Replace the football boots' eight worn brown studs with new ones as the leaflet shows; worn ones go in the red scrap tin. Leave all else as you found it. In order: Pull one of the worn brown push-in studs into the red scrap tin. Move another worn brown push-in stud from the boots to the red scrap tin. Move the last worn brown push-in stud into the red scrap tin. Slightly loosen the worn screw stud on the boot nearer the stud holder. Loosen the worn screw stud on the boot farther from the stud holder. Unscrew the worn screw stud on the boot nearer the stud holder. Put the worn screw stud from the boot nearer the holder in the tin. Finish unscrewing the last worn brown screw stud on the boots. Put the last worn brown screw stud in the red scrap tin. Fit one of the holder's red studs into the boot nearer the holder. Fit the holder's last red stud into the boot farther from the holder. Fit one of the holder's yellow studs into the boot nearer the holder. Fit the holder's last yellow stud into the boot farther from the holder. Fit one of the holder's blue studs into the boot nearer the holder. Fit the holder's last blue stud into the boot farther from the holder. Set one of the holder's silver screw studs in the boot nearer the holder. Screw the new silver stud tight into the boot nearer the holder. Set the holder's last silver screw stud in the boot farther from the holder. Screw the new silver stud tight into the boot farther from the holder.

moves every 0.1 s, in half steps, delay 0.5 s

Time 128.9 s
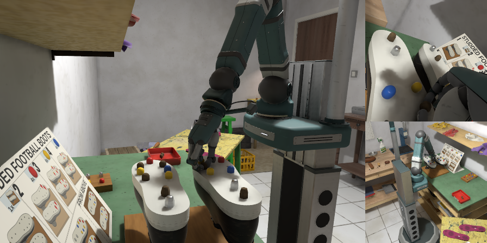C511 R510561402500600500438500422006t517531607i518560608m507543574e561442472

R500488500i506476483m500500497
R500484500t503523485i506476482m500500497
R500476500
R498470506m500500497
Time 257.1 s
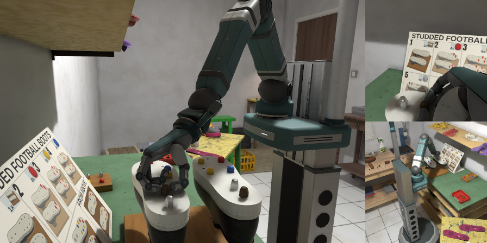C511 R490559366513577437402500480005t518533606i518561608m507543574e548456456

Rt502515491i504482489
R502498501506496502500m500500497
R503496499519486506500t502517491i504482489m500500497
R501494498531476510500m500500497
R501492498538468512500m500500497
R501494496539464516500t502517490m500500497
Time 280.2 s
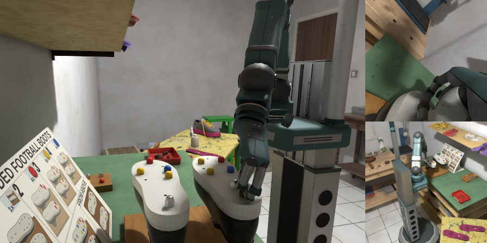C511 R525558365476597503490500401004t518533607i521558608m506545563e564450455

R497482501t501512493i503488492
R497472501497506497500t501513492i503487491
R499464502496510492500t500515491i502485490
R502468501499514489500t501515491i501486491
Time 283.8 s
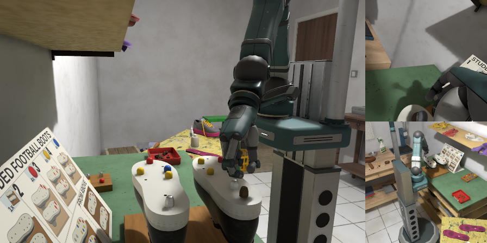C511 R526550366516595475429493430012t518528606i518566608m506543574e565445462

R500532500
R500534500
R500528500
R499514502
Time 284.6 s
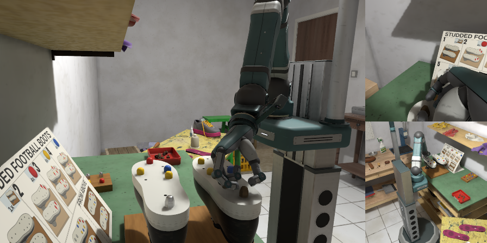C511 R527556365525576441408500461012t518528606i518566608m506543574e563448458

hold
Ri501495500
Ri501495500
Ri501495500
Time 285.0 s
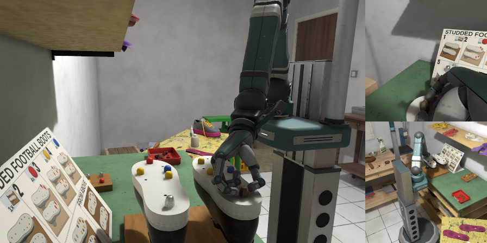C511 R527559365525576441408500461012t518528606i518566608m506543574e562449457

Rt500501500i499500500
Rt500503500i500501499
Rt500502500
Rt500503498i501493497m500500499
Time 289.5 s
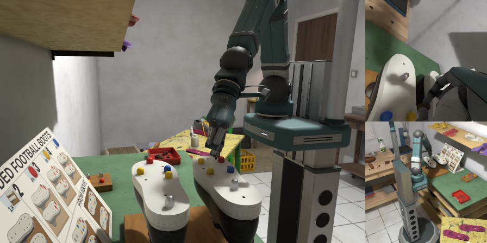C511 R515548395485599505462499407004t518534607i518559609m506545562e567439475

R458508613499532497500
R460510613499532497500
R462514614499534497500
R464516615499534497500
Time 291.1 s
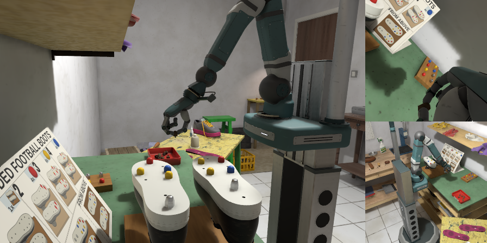C511 R491560484498600506403500477003t517534607i519558609m506545562e569434499

R480552611500532500500
R479556609500530500500
R476558604499528502500
R475560601499526502500
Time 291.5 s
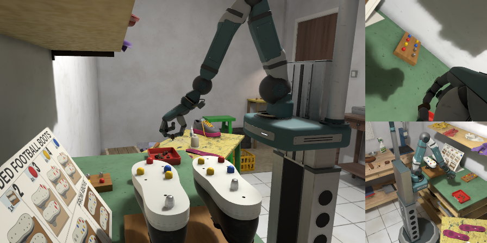C511 R488567503500600503400500500003t517534607i519558609m506545562e559437503

R476556589499522502500
R479548575500518500500
R482538557500512500500
R486526539500508500500
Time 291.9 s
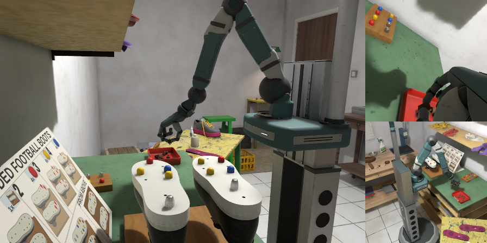C511 R484579526501600501403500525003t517534607i519558609m506545562e545443512

R493514523t504517490i502484490
Rt503513493i501488493
R501502503t503509495i500491495m500500499
hold
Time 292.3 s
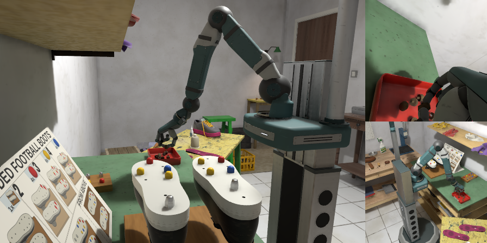C511 R479590542500600500408501539003t517534607i519558609m506545562e534453523

R499502502t501509495i501493496
R499514504t500507496i501494497m500500501
R498528506500502500500i501495497
R498536506t500506497
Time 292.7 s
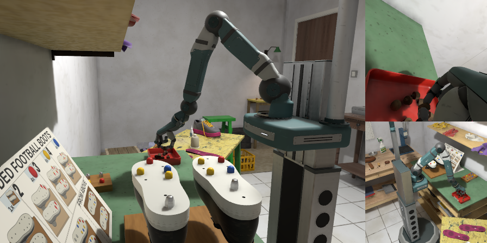C511 R478592546500600500409500542004t518533607i518558609m506545562e531456526

R499536502
R500524500i501496498
Rt500505497
Ri501495498m500500501
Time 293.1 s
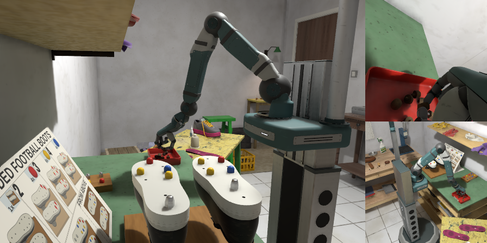C511 R478594547501600500409500542004t520533607i518558609m506545562e531457527

Rt500505497i501494497
Rt500504498i501496498
hold
Rm500499501
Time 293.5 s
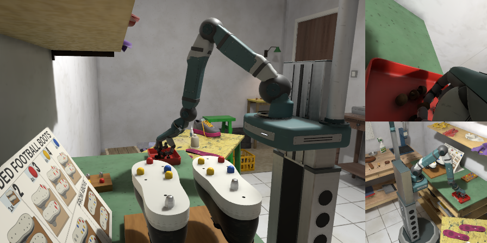C511 R478600547500600500409500542004t519534606i518559609m506545563e526462529

Ri500496498
hold
hold
hold
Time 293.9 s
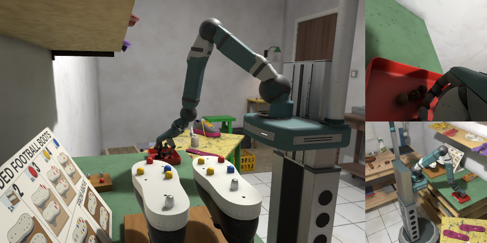C511 R478600547500600500409500542004t519533606i519559609m506545563e526462529

Rm500500501
Rt500502499i500498499
Rt500499500i500501500m500500499
Rt500497500i500503500m500500499
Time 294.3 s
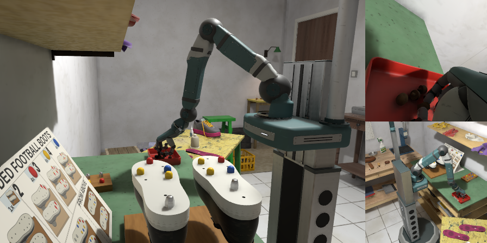C511 R478600547500600500409500542003t519533606i518558609m506544564e526462529

Rt500495500i499505500
Rt499493500i499507499m500499504
Rt498493500m500500506
Rm500499507
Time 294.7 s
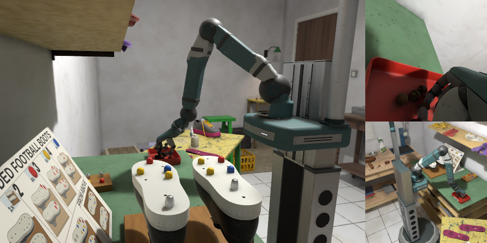C511 R478600547500600500409500542003t519533606i518559609m506544565e526462529

Rt498497501m500500506
R500494500t499499501
R500484500
R500470500t500503500i500499500m500500501
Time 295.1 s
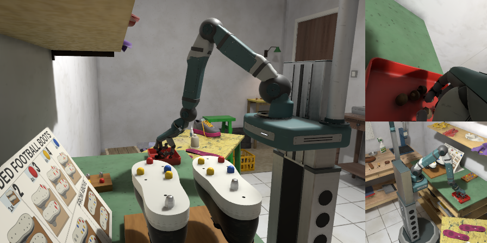C511 R478600547500600500409500542012t519527606i517565608m506543566e526462529

R500458500t501504500
R500464500
R500482500
hold
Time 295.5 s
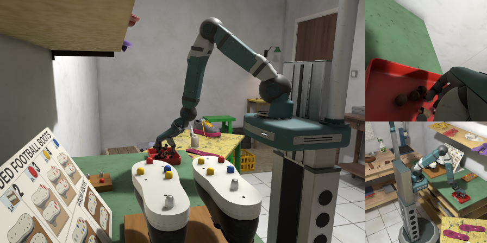C511 R478599547500600500409501542017t517524607i517567608m506543573e527462529

hold
hold
hold
hold
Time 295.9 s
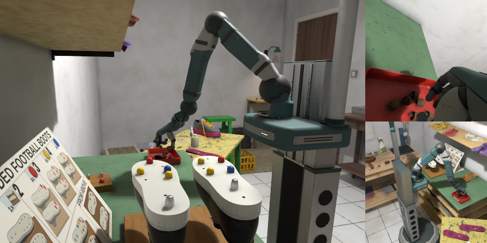C511 R478592547500600500409500542013t517527607i517566608m506543574e531457527

hold
Rt500498504i500504506m500500505
Rt500488513i500516515m499504521
Rt500473517i503530517m498525543
Rt500467512i506533509m499549544
Rt500474504i505520502m501558528
Rt498486499i504510498m502537508
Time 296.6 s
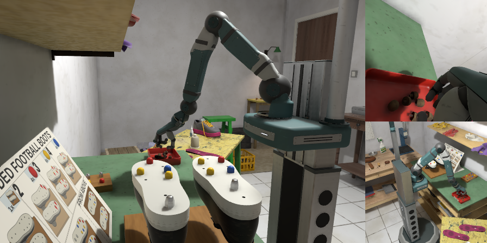C511 R478592547500600500409500542013t517527607i517566608m506543574e531456527

Rt498494498i502503499m502520500
hold
Rm500504500
hold
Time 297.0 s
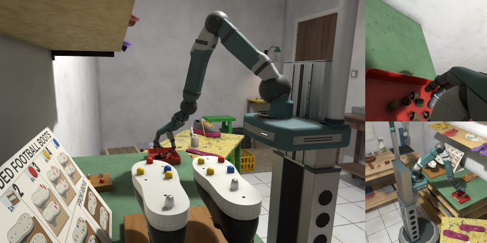C511 R478592547500600500409500542076t518498625i521601626m504576622e531456527

hold
hold
R493498481500494500500t499514501i500492500m500491500
R483498461500490500500t499518501i500488500m500488500
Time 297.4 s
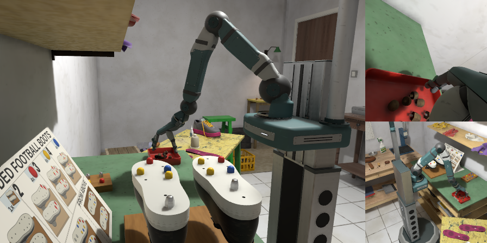C511 R478592547500600500409500542096t516489623i523604625m507606625e531456527

R470494442500484500500t500516501i500489500m500488500
R459492431500482500500t500514500i500489499m500488500
R445488420499478502500t500514500i500488500m500488500
R440488412499476502500t500513500i500488500m500488500
R437486407500476500500t500511500i500487500m500488500
R437486405500478500500t500509500i500488500m500488500
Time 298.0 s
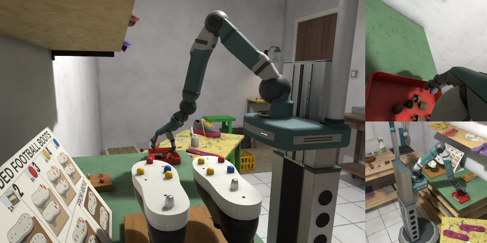C511 R476592544500600500408500539083t515499624i523596626m506599625e531456525

R439484406500478500500t500508500i500488500m500488500
R440486404500478500500t500506500i500496500m500489500
R442486402499480502500t500502500i500496500m500495500
R444488403499480502500t500502500m500497500
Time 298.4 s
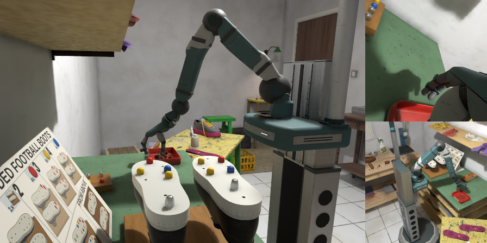C511 R466590529500600500403500525052t515516624i523582625m506584625e528456517

R447488402499482502500
R447488402500482500500
R448490400500482500500t500504499i500498499m500498499
R449492402500482500500t500499500i501500500m501500500
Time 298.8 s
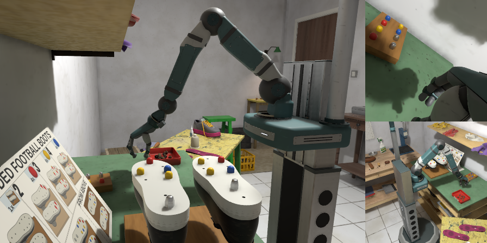C511 R453587510501600500400500508028t515526624i523568625m506569625e525458507

R457494411500486500500t500504499i500498499m500498499
R463494425499488502500t501508498i500497499m500496499
R472496443499492502500t501511497i499495499m499494498
R479498460499494502500t501509498
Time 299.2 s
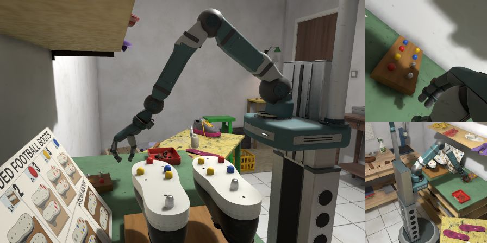C511 R441585491500600500400500495024t515527624i523566625m506566625e522461499

R488500477t499493502i500503501m500504501
Rt499490503
R501500498
hold
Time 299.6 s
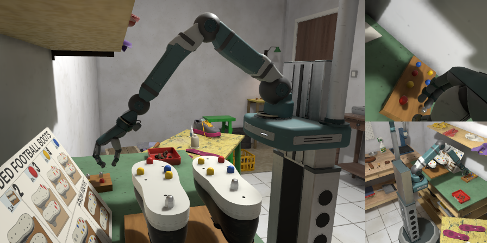C511 R432583473500600500401500484018t515531623i524564624m506564624e518466491

R500502500
R500518500
R500536500
R500544500
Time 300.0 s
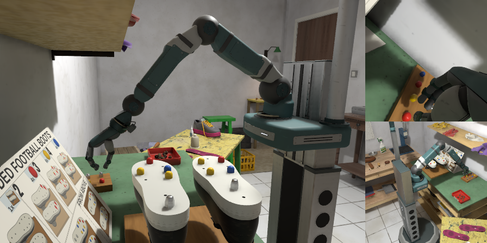C511 R429583468500600500402500481018t515532623i523564625m506564624e517468489

R500542500
R500536500500500500500
R500528500
R500516500
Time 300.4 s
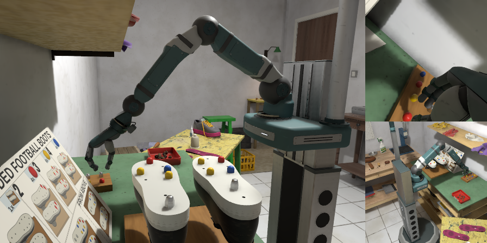C511 R429584468500600500402500481023t515528624i523565625m506566625e517468489

hold
hold
hold
Rt500505500i500497500m500496500
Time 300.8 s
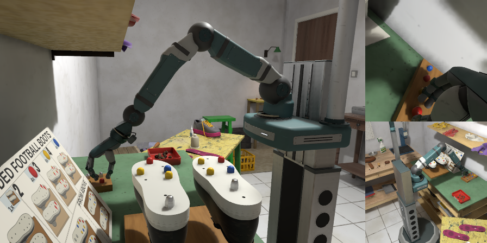C511 R429593468500600500402500481023t515528624i523565625m506566625e513474488

hold
Rt500506500i500496500m500496500
Rt500505500i500496501m500496501
Rt500505500m500496501
Rt500506500i500495500m500495500
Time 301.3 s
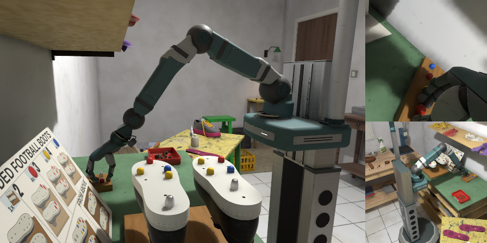C511 R429595467500600500402500481023t515528624i523565625m506566625e512475488

Rt500501499i500493499m500500499
Rt500504499i500498499m500498499
Rt501508497i499497499m500496498
Rt501513496i499497498m500494498
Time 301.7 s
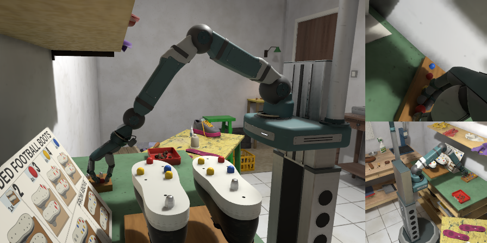C511 R429595467500600500402500481014t515533625i524561625m506561625e512475488

Rt501513496i499495498m500494498
R500496500t501511497
R498488499t501512497
R498476499t501510497
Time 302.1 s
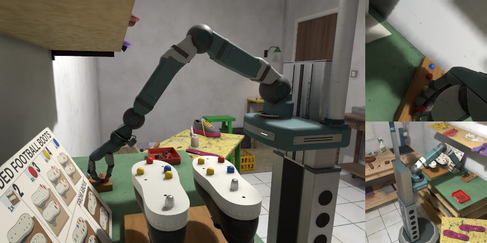C511 R429595467500600500402500481011t515533625i524558626m506560626e512475488

R503466499t501508498i499496499m500495498
R515456486500498500500
R528448471500494500500
R539440456500490500500
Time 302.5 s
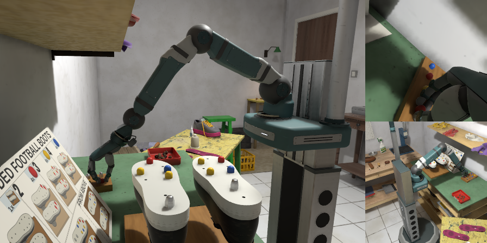C511 R429595467500600500402500481009t515535624i524558625m507559626e513475488

R545432443500488500500
R549430438501486498500t500509497
R550432434501486498500t500511497m499494498
R549434431500486500500t501512496i499495498m499494497
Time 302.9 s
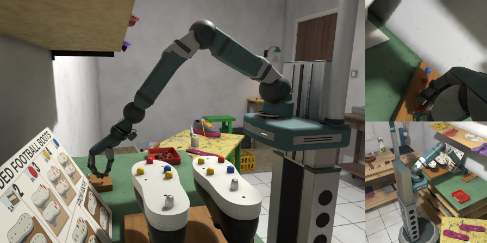C511 R430588466500600500402500480009t516535625i524558626m507560626e515470488

R547436429500486500500m499493497
R550438428501484498500
R550440428501484498500t501510497m500494498
R552444426500484500500t500509497i499496499m500495498
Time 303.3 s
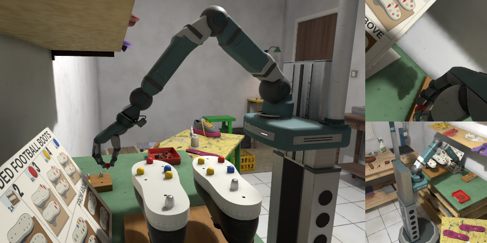C511 R438575456500600500404500472009t515535625i524558626m507560626e525460485

R553446424500484500500t500508498
R554450421500482500500
R555454419500482500500
R555460417501482498500
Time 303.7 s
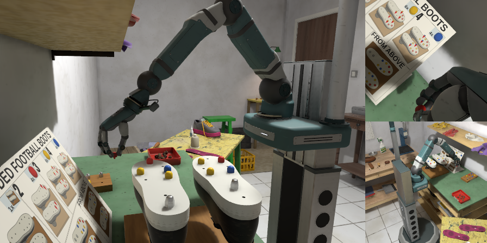C511 R448561442500600500407500462009t515535625i524558625m506559626e535451482

R553466416501482498500
R548480421500484500500t500510497
R541492429500486500500t500509497
R530502444500488500500
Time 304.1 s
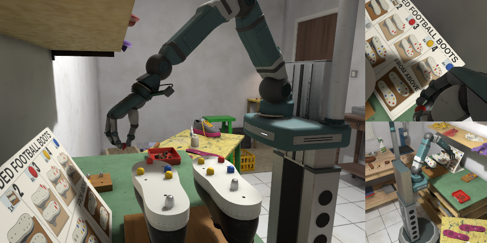C511 R459550427499600500413500451009t515535625i524558625m506559626e545446479

R519506460500492500500
R509504478
hold
R503502499
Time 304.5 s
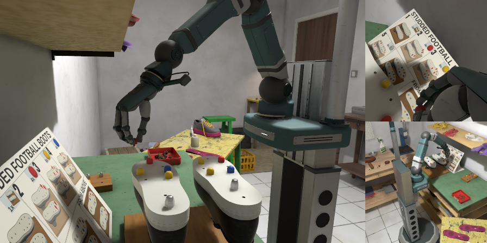C511 R469543410500600500420500440009t515535625i524558625m506559626e550445476

hold
hold
hold
R500518500
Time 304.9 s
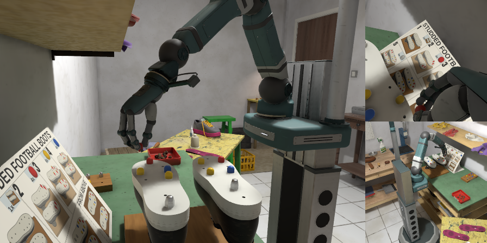C511 R473544402500600500424500435009t515535625i524558625m506559626e550446472

R503536499
R501544498
R500536500
R499526502
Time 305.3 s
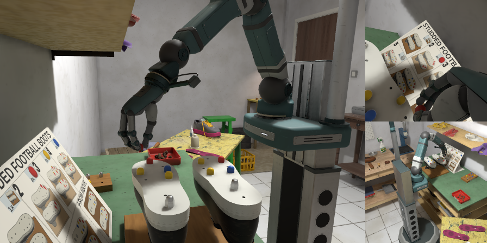C511 R473544401500600500424500435009t515535625i524558625m506559626e550446472

R500518500
R500514500
R502512501500500500500
hold
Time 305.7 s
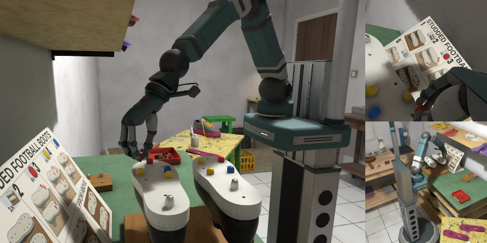C511 R473551401500600500424500435009t515535625i524558625m506559626e548448470

R500502500
hold
hold
Rt500507498i499497499m500496498
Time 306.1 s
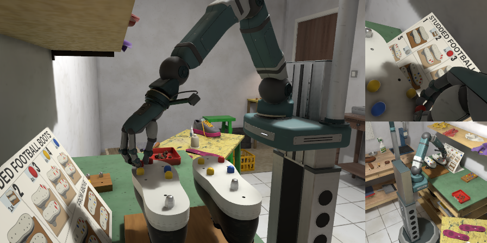C511 R473555401500600500424500435009t515535625i524558625m506559626e547449469

Rt500502500i500499500m500499500
Rt500499500i500501500m500501500
Rt500497500i500503500m500503500
Rt500495500i500505500m500505500
Rt500493500i500508500m500507500
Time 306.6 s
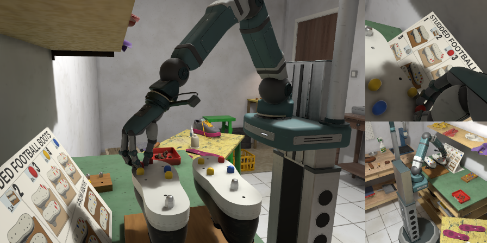C511 R473555401500600500424500435009t515535625i524558625m506559626e546450469

Rt500496500i500505500m500504500
hold
hold
hold
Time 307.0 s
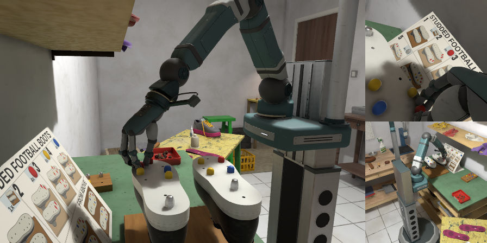C511 R473555401500600500424500435013t515533625i524560626m506561626e546450469

hold
R500492500
R500484500
R500480500
R501482503
R500488500
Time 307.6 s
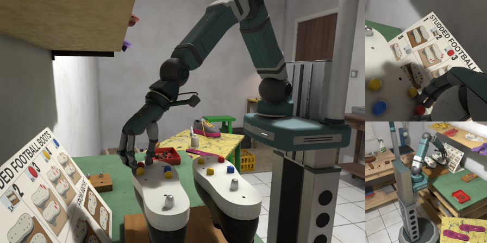C511 R473555401500600500424500435024t515528625i524566626m506566626e546449469

R500494500
hold
hold
Rt500508500i500494500m500494500
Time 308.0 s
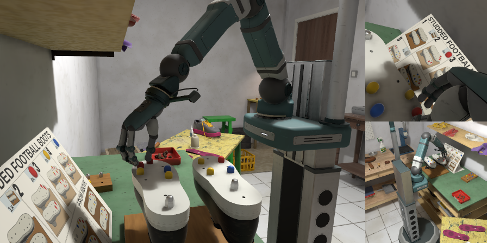C511 R473552401500600500424500435024t515528625i524566626m506566626e547449470

hold
Ri500494500m500494500
Rt500506499i500494499m500494499
Rt500506500i500494500m500494500
Rt500505500i500494500m500494500
